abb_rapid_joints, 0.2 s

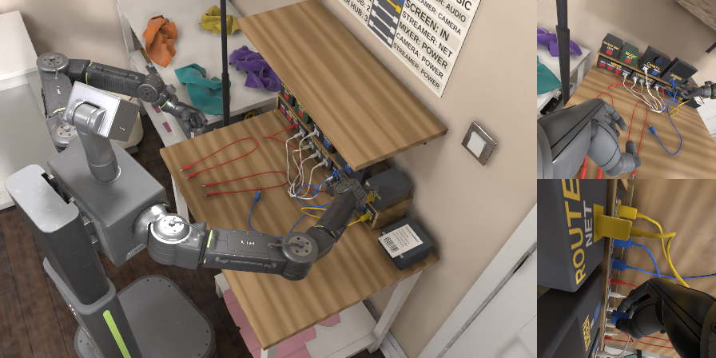R joints 76 51 -85 66 124 -49 136, 676 -265 122, 68 72 -11, -21 5 -98, 7, tips 12 31 105, 20 49 106, 5 51 106, -9 36 47, -18 35 43. L joints 94 74 -101 129 97 -32 80, 430 122 192, -22 -86 -47, -91 1 41, 10, tips 15 -23 91, 15 -55 91, 6 -37 63, -8 -34 55, -18 -33 50. Torso joints 658. Base. Camera -246 -806 1395, 46 42 -78, 71 -70 4
T_ROB_R: MoveAbsJ [76.2,51.3,-85.2,65.7,124.2,-48.8,135.7], vmax, fine, tool0;
T_ROB_R: g_MoveTo 7.1;
T_ROB_R: Set_thumb [11.6,30.6,104.5];
T_ROB_R: Set_index [19.9,49.2,106.0];
T_ROB_R: Set_middle [4.7,51.3,105.6];
T_ROB_R: Set_ring [-8.9,35.8,46.6];
T_ROB_R: Set_little [-18.5,35.2,42.7];
T_ROB_L: MoveAbsJ [94.1,74.4,-101.3,128.5,97.0,-32.4,79.6], vmax, fine, tool0;
T_ROB_L: g_MoveTo 10.3;
T_ROB_L: Set_thumb [14.6,-23.2,90.6];
T_ROB_L: Set_index [14.6,-55.4,91.5];
T_ROB_L: Set_middle [5.6,-36.8,62.5];
T_ROB_L: Set_ring [-8.4,-33.7,55.5];
T_ROB_L: Set_little [-18.2,-33.2,49.5];
Set_torso [658.2];
Set_base [0.0,0.0,0.0];

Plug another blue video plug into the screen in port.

T_ROB_R: MoveAbsJ [76.0,50.3,-84.9,63.8,124.4,-49.1,135.0], vmax, fine, tool0;
T_ROB_R: g_MoveTo 0.0;
T_ROB_R: Set_thumb [13.9,45.9,98.9];
T_ROB_R: Set_index [18.9,40.8,103.4];
T_ROB_R: Set_middle [4.4,43.7,102.6];
T_ROB_R: Set_ring [-9.1,36.0,46.3];
T_ROB_R: Set_little [-18.1,35.2,42.8];
T_ROB_L: MoveAbsJ [94.1,74.4,-101.3,128.6,97.0,-32.4,79.6], vmax, fine, tool0;
T_ROB_L: Set_thumb [14.6,-22.3,90.6];
T_ROB_L: Set_index [14.2,-56.0,91.3];
T_ROB_L: Set_middle [5.6,-36.9,61.8];
T_ROB_L: Set_ring [-8.4,-33.6,55.0];
T_ROB_L: Set_little [-18.0,-33.1,49.1];
